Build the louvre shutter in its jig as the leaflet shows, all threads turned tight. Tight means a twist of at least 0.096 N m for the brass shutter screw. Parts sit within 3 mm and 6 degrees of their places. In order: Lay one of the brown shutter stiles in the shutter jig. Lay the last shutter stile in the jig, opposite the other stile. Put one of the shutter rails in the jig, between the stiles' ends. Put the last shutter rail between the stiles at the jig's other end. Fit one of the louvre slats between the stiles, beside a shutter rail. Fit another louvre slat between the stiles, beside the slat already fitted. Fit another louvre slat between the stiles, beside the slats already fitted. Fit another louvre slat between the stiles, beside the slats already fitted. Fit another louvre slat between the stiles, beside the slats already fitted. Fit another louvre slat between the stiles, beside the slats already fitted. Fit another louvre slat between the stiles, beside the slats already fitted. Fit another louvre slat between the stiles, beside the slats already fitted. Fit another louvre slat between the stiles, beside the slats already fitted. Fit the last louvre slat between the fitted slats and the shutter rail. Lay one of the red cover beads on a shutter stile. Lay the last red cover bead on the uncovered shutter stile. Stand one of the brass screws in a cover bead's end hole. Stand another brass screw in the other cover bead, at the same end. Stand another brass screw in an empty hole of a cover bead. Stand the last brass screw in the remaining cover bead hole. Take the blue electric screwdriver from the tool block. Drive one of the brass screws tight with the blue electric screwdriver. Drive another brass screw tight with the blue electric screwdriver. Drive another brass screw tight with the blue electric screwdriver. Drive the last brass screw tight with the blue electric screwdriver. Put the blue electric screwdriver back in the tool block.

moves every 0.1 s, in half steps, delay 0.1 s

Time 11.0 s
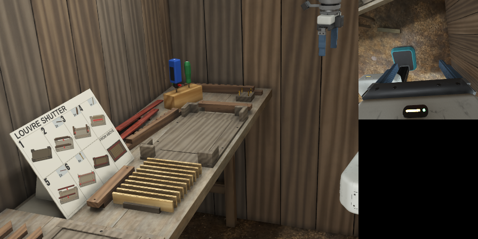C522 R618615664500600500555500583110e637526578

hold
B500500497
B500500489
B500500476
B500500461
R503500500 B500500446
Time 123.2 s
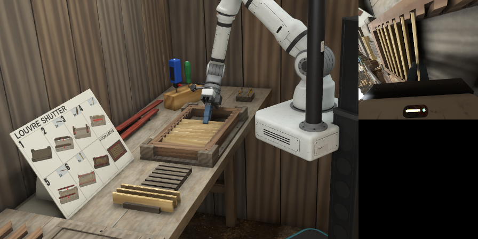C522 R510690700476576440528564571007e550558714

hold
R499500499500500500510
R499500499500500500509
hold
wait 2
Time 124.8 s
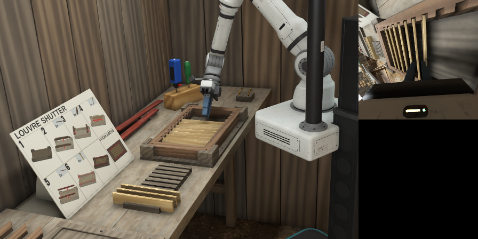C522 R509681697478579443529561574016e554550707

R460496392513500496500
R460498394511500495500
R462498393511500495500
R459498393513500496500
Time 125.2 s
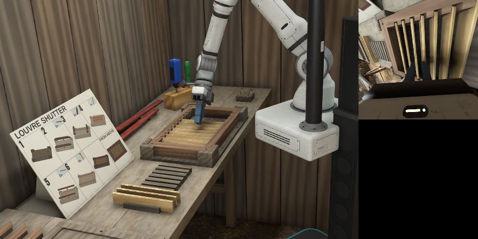C522 R502680678480584450530554578016e549546689

R460498392513500496500
R462500393514500495500
R462500393514500495500
R462502393514500495500
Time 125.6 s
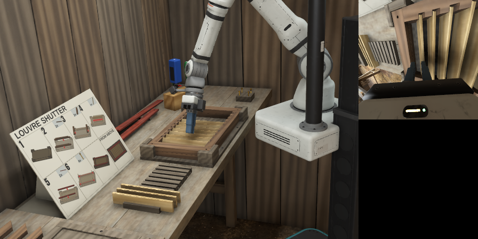C522 R493680653484590459533544584016e546545672

R463504394516500493500
R463506394517500492500
R463504394519500493500
R463506394517502495500
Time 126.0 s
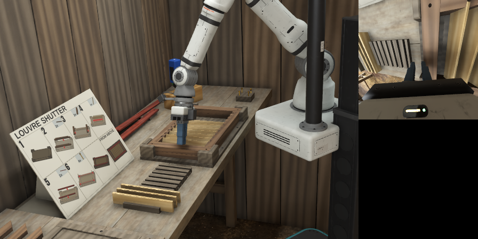C522 R486681631489595470534532588016e543548656

R463506394516502493500
R463506394516502493500
R463506394516500493500
R463506394514500495500
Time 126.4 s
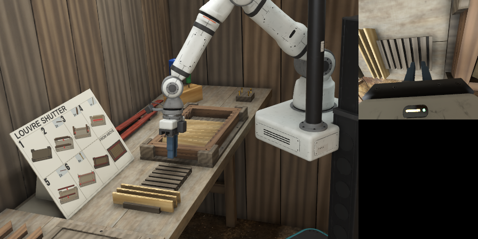C522 R479682612493598481535521591016e540554641

R463506394514500495500
R461506396514500495500
R463506397514500495500
R468506412511502495500
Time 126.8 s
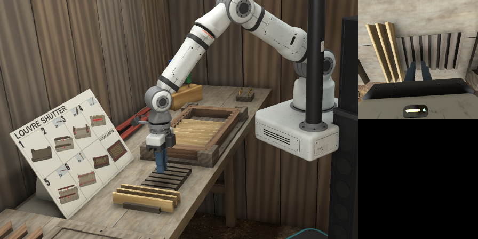C522 R471683587498600493536507593016e536566626

R476504432509502497500
R485502464
hold
R500498500
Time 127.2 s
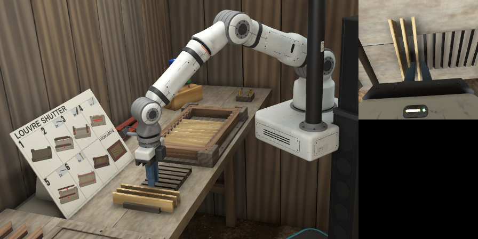C522 R466684572500600500537500593016e533579616

R500498500
R500502500
R499516501
R499530501
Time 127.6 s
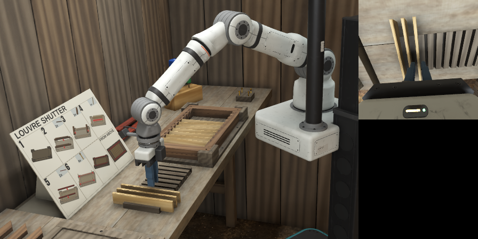C522 R466684572500600500537500593016e533579616

R500536500
R500532500
R500518500
hold
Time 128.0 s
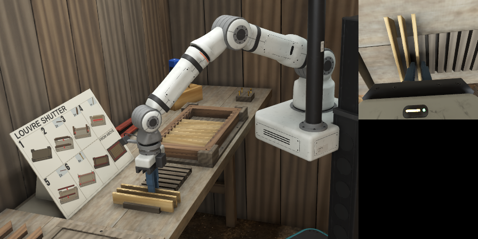C522 R465691572500600500537500593016e531582616

hold
R501498501500498500484
hold
R500500500
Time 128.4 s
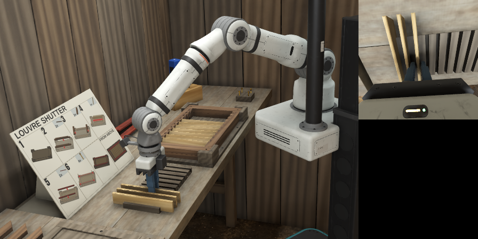C522 R465692572500600500536500593016e531583616

hold
hold
hold
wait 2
R500474500
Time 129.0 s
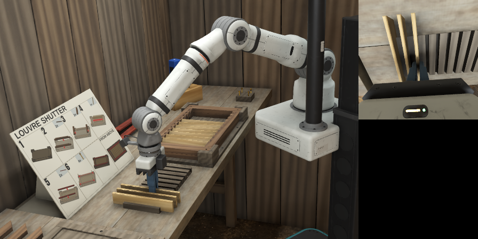C522 R465692572500600500536500593007e531583615

R501446501
R503428506
R508430517
R517448547
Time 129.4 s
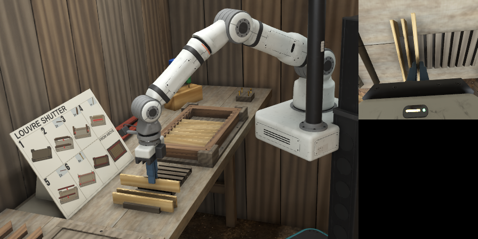C522 R466681573500600500536501593007e533577617

R526466577
R536486598
R539496604
R539500604499500499500
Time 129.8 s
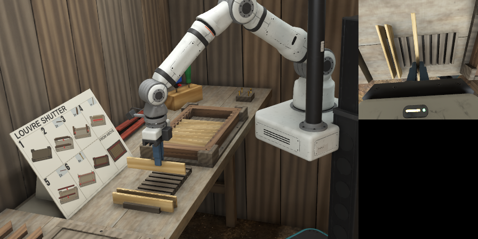C522 R472675589500600499536501593007e538564625

R537500606497502500500
R537500606497502503500
R537500606497500503500
R536498604494500503500
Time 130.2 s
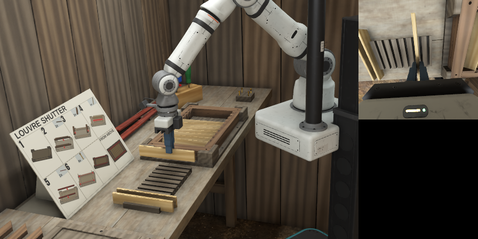C522 R479675611498600497537503593007e542554637

R536498604493500504500
R536496604491500505500
R536496604491500505500
R534496603489500505500
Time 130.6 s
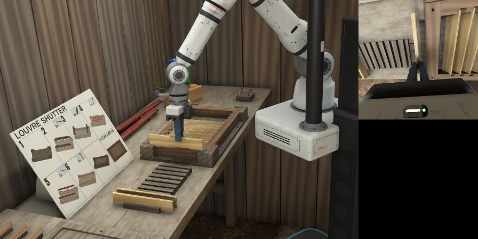C522 R486675633495599491536510593007e547546650

R534496603487500507500
R536496601486502508500
R536498601483502508500
R536502601483500508500
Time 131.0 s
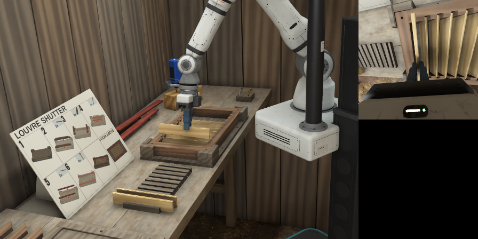C522 R492674651491598483536520591007e552541663

R536504601483500508500
R537504600483500511500
R537506600483500511500
R537506600481500509500
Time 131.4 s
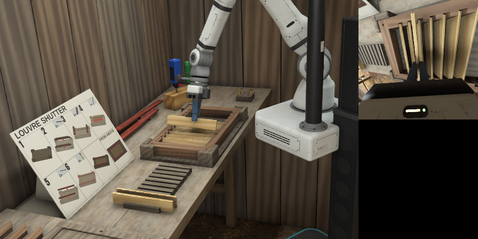C522 R500675672484594470535534587007e555540679

R537508597481500509500
R537508597480500511500
R539508599480500511500
R539508599480500511500
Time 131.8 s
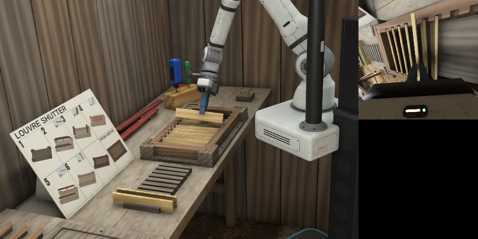C522 R507676693477587457532548581007e558542696

R539508596480500511500
R532508580483500508500
R525506561487500507500
R513504531
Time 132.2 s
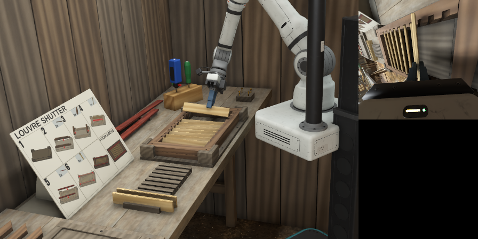C522 R515678712471578445528562573007e562549714

hold
hold
R499498499
hold
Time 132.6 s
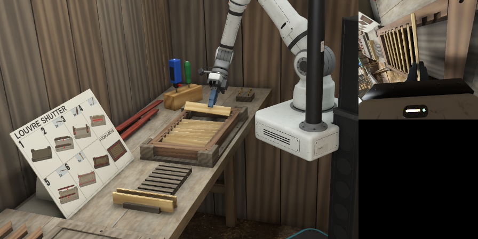C522 R516679716470576443527564572007e563551717

hold
R499506496
R496514490500502500500
R496518487
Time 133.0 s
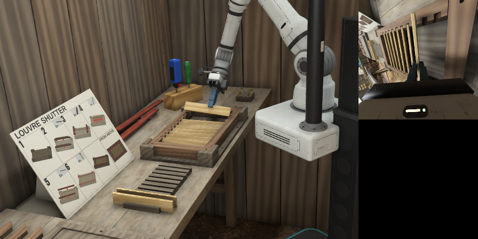C522 R516679716469577443528564572007e562551717

R498516486500502503500
R500512486500500503500
R502508490500498500500
R497510491497496494500
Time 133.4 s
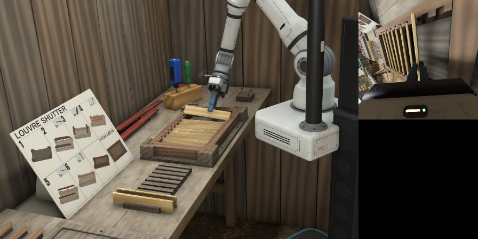C522 R516682713468576444527564571007e560553718

R495516489496492490500
R492522483497492491500
R491526479497494494500
R489526480
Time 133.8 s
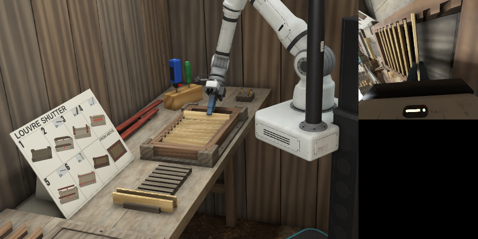C522 R514685711474576441528565571007e557556718

R491522481
R496512490
hold
hold
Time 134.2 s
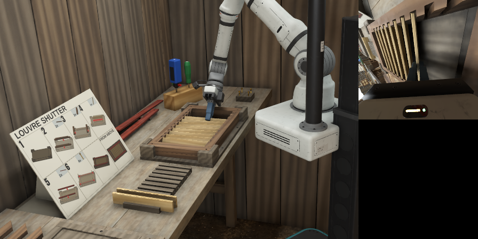C522 R513689707476576440528565571007e553559718

hold
R499500499501500499510
R500500500501500499509
hold
hold
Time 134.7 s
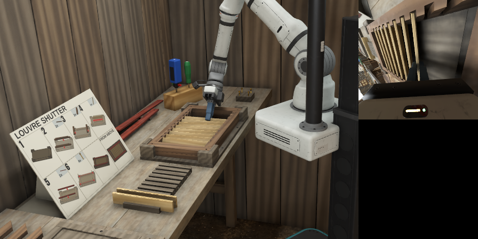C522 R513690707476577441528564571007e553559718

hold
hold
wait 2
R505478514
R511458526
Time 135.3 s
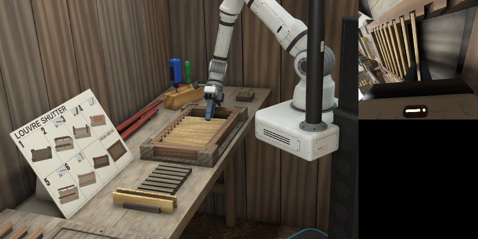C522 R513689707476577440528564571016e553559718

R508452514503500500500
R499462484506500497500
R483478444510498496500
R474488417514500495500
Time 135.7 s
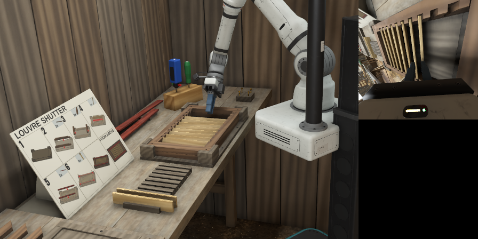C522 R513681708477579442529562573016e557552714

R468496400514500495500
R467498396514500495500
R467500396514500495500
R466498397514500495500
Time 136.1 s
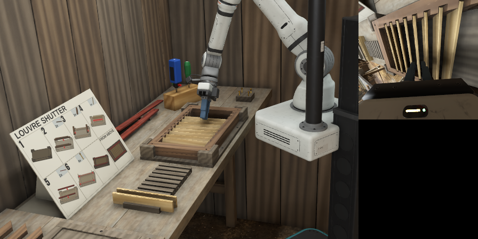C522 R507680688481585451531553579016e554547699

R466498397514500495500
R464498399511500495500
R464500399511500495500
R463500400511500495500
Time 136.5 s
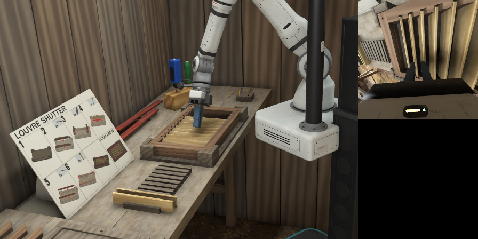C522 R501680669484590459533544584016e550544682

R461498399513500496500
R460498400511500497500
R461500399510500496500
R460500400510500496500
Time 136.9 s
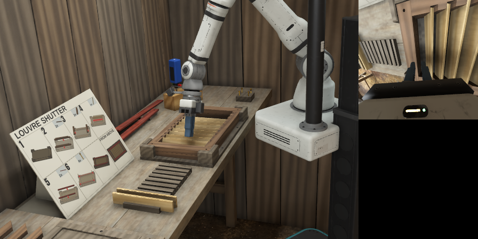C522 R492680645487594468534534588016e547544667

R459500399511500495500
R461502399511500495500
R461502399510500496500
R461504399510502496500
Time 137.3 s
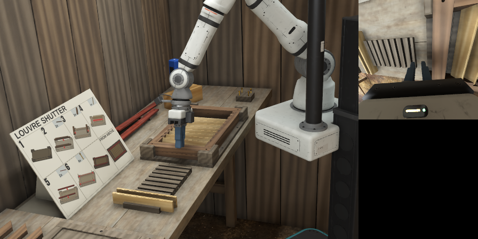C522 R484681624491597476535525590016e544548652

R460504400511502495500
R461506399511500495500
R461506399513500496500
R463506400511500497500
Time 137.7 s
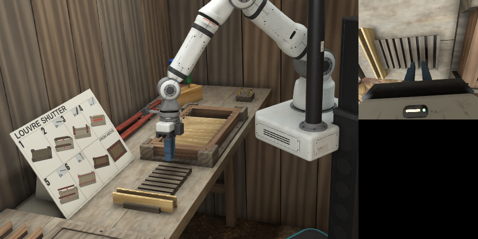C522 R476682603495599484536516592016e540555639

R461506399510500496500
R461506399511500495500
R461506399511500495500
R464508402510500496500
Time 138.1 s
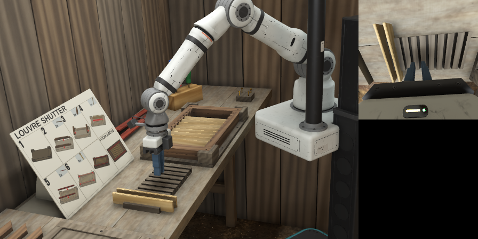C522 R469683582498600494536507593016e535567625

R471506417509500497500
R477504439507502499500
R487502466
R496500487500500500500
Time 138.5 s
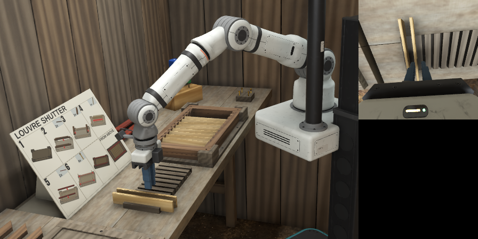C522 R463684567500600500537500593016e532582614

hold
hold
R499516501
R497532500
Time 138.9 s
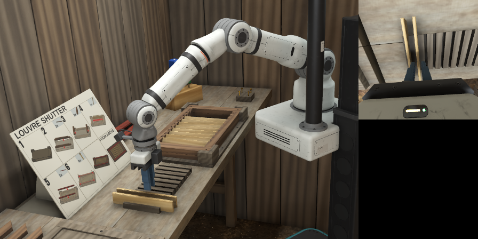C522 R463684566500600500536500593016e532584614

R499538501
R500532500
R500518500
R500508500
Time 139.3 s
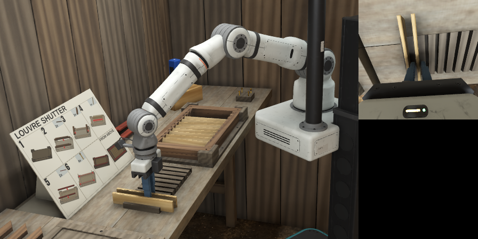C522 R463691566500600500536500593016e530588613

hold
R500500500500500500484
hold
hold
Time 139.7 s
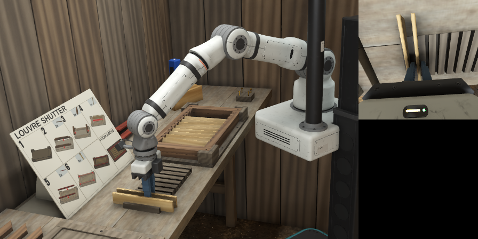C522 R463692566500600500536500593016e530588613

hold
hold
hold
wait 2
R501472501
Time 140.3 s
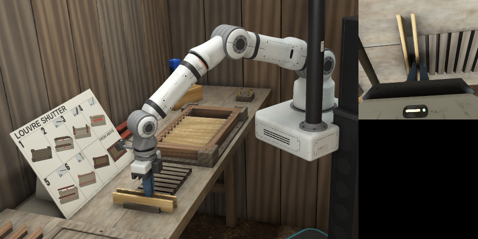C522 R463692566500600500536500593007e530588613

R501444501
R504426507
R508432520
R519448549
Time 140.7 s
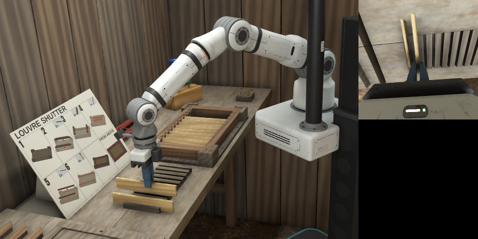C522 R463681567500600499536501593007e532583614

R531468579
R537486600
R540496606
R540500606
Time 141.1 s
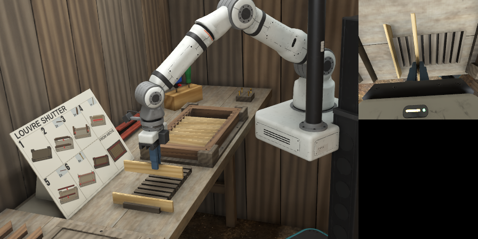C522 R469675584500600499536501593007e536568622

R541500607500500500500
R540500608
R538500607499500501500
R537498606499500501500
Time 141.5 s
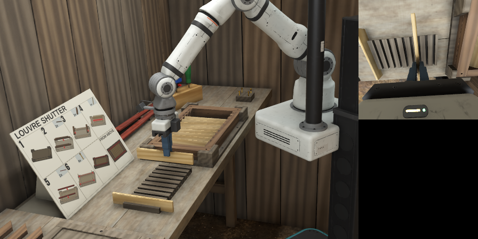C522 R477675603500600499536501593007e541556634

R538498607496500501500
R538498607496500501500
R537498606496500501500
R536496604494500503500
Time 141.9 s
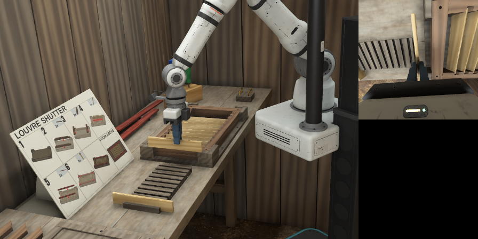C522 R485675628498600495536505593007e545548646

R537496606493500504500
R537496606493502504500
R537498606491502505500
R536500604489500505500
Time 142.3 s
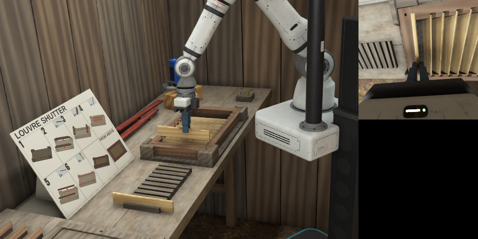C522 R492675649495599490537512592007e550542659

R536500604487500507500
R536502604486500508500
R537504603483500511500
R536504601481500509500
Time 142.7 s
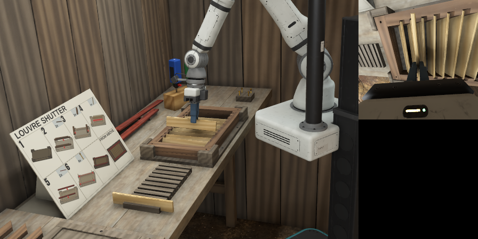C522 R499675668490598481536521591007e554539673

R537504600480500511500
R537506600480500511500
R540508600478500512500
R539508601477500511500
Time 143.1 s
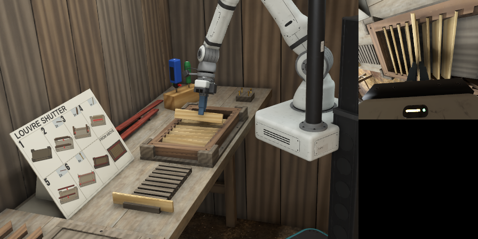C522 R506676689483593467535537586007e558540689

R537508600477500511500
R537508600477500511500
R539508596478500512500
R533506581480500511500
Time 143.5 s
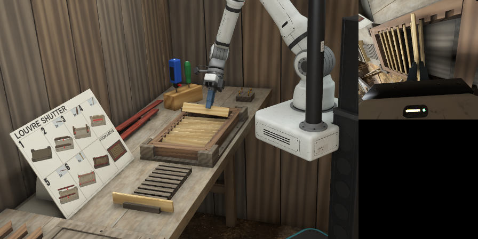C522 R515678713474583450530556577007e561546708

R524506560483500508500
R512504533
hold
R500498500
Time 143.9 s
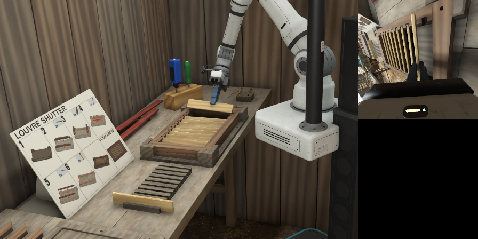C522 R519679724470576442528565571007e565553721

hold
R500500500
R499506493501502501500
R496512487
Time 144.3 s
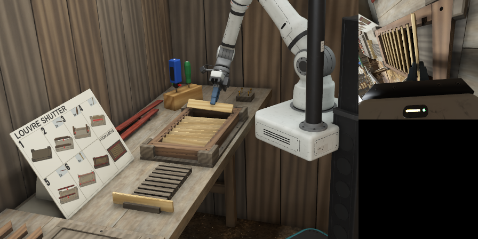C522 R519679724470577443528564572007e565553721

R496516484500502503500
R496516487
R500512489
R502508490
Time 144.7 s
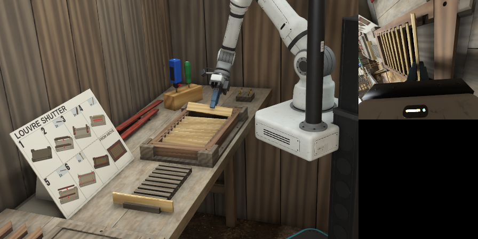C522 R518682721469576443527564571007e563554721

R499510490499496496500
R495516486496492490500
R492524480496492490500
R489526477497494494500
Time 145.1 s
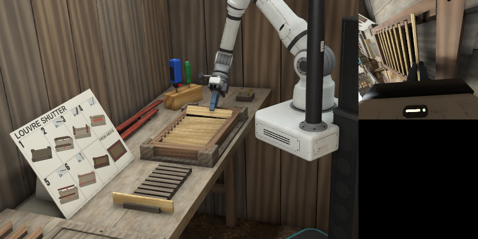C522 R517684719474576441528564571007e561556722

R491524479
R492522483
R495514489
hold
